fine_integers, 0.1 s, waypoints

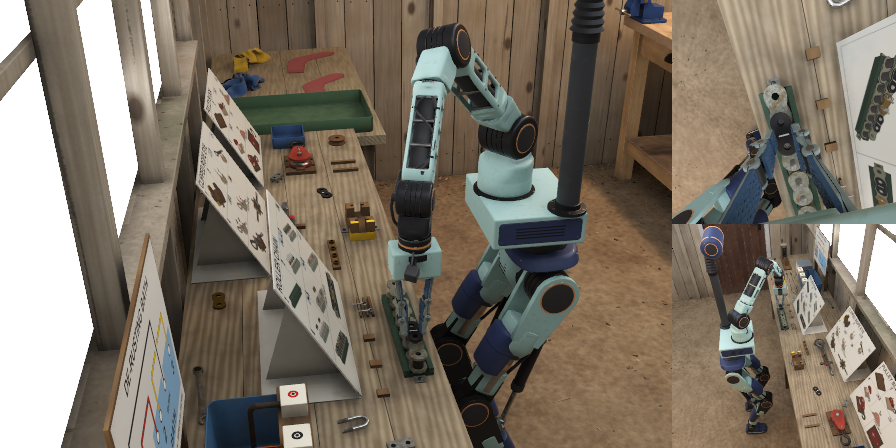R 337 422 82, 0 0 -100, 100 2 0, 24. Base. Camera 598 1734 1007, -8 -88 -46, -99 10 -3
33676,42174,8203,-22009,-22394,-56,2407,0,0,0

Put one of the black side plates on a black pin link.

33679,42158,7301,-22107,-22296,-56,1496,0,-23,0
